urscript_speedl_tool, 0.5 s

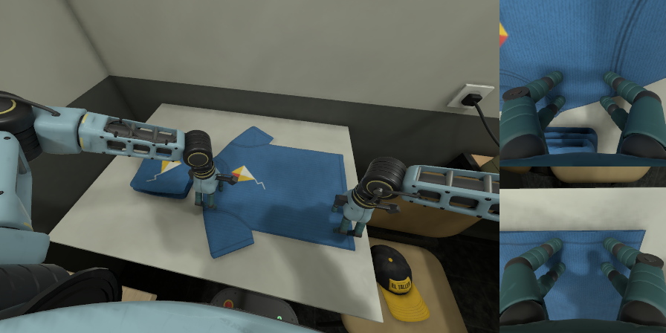R 276 538 220, 0 100 0, -20 0 -98, 49, tips 19 -32 131, 19 33 131, -19 33 131, -19 -32 131. L -122 538 303, 0 100 0, -20 0 -98, 48, tips 19 32 131, 19 -32 131, -19 -32 131, -19 32 131. Base. Head 11 52. Camera 1354, 0 78 62, 100 0 0

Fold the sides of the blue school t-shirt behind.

speedl(in_tool([0.000, 0.000, 0.004, 0.00, 0.00, 0.00]), a=5) # right
rq_move(143) # right
set_thumb([0.000, 0.000, 0.000]) # right
set_index([0.000, 0.000, 0.000]) # right
set_middle([0.000, 0.000, 0.000]) # right
set_ring([0.000, 0.000, 0.000]) # right
speedl(in_tool([0.000, 0.001, 0.006, 0.00, 0.00, 0.00]), a=5) # left
rq_move(144) # left
set_thumb([0.000, 0.000, 0.000]) # left
set_index([0.000, 0.000, 0.000]) # left
set_middle([0.000, 0.000, 0.000]) # left
set_ring([0.000, 0.000, 0.000]) # left
set_base([0.000, 0.000, 0.000])
set_head([0.00, 0.00])
